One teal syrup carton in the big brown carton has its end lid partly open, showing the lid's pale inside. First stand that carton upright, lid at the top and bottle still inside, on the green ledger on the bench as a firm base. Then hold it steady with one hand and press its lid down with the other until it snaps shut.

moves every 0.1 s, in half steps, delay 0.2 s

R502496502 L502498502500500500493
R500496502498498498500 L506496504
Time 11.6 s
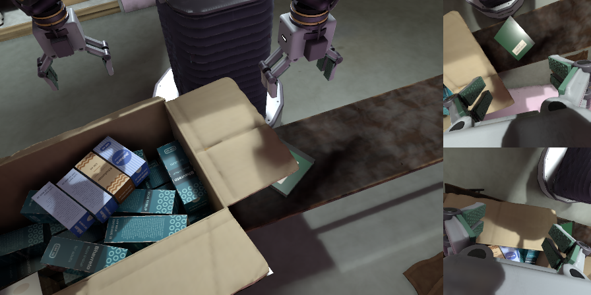C556 R418632395500600501594500534112e343597457 L537626378500600501594500534112e600579455

R498496500494496494497 L513496509500500500488
R498494500489494489500 L527496518
R496494498483490483500 L540498525500500500492
R496494496480486476500 L556498530
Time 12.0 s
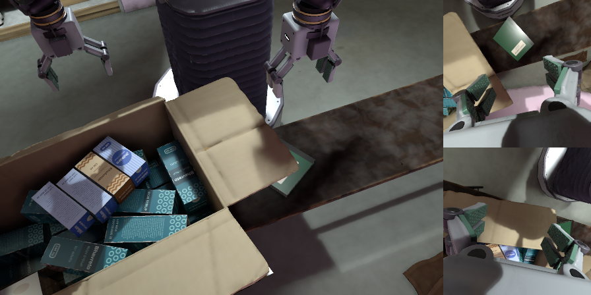C556 R418632395504600497593497536109e342600461 L540626380500600501594500534098e602580457

R496492494480486474497 L566498535500500500492
R497492492478486474500 L569498537e547504546
R499492490478484474500e510560555 L569498537500500500492e542500551
R499492488476484474500e514560551 L571496539e542500551
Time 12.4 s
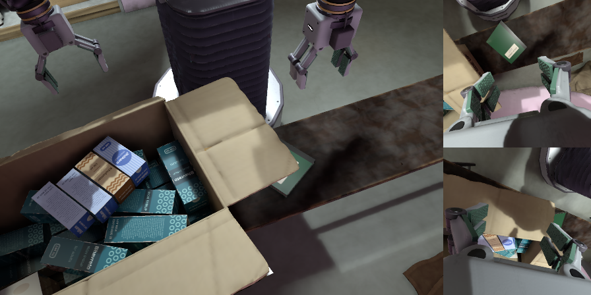C556 R417631393523596484587487547106e342611474 L552626387500600501594500534084e612581466

R501492486476484474496 L569498539500500500492e539506549
R505492484476484474500 L569496539e536504551
R507492482478484474497 L571498539
R510492479476486476500 L566498535
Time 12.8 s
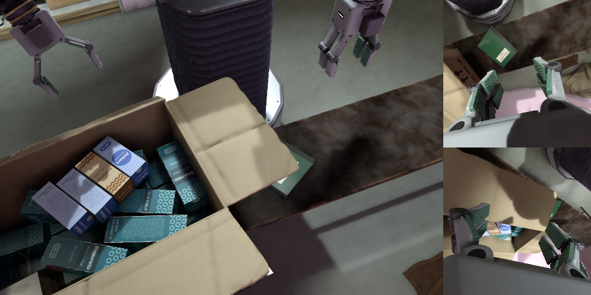C556 R417630390542587473579480558102e344620482 L565626394500600500594500534070e619581475

R512492475476486476497 L558498530
R514494471476484476500 L544498525
R518492467476482476496 L531496518
R523492462476482478500 L515496509
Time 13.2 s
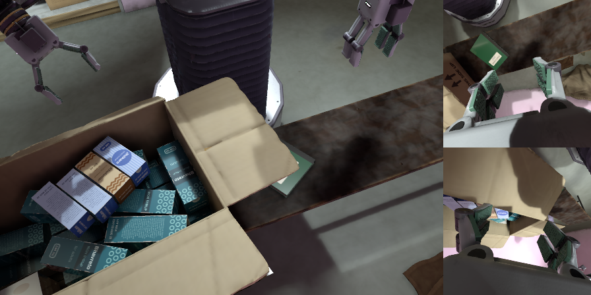C556 R420629384562570465566478572096e349631488 L579626401499600500594500534070e627583488

R527494456473482480496e512518479 L506498504
R534496448471482480500e508514467
R542496441471482484495
R551498432473482488500
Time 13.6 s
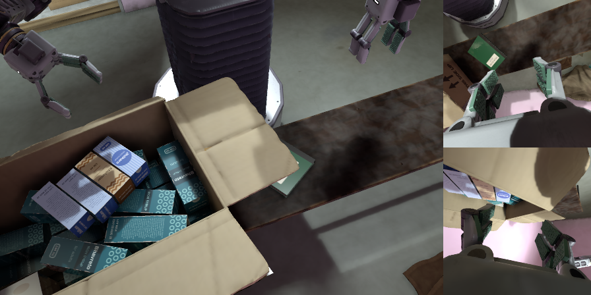C556 R425628374577552463552484584089e352636484 L581626402500600501594500534070e628583490

R558498422474482494496
R558502426478486502500
R553504436483490509500e494456417
R548504443487492511500e494446421
